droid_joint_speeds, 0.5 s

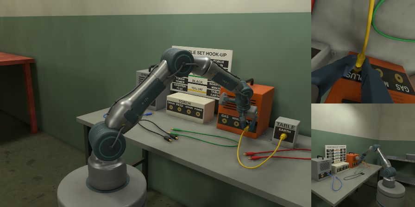R joints 38 39 79 22 38 -43, 648 -415 918, 48 -8 -88, 17 99 1, 18. Torso joints 62. Base. Camera -656 -577 1405, 84 45 -29, 48 -88 2

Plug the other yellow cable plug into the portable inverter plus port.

[-0.02, 0.06, -0.11, -0.03, 0.04, 0.05, 1.00, 0.000, 0.000, 0.000, 0.000]
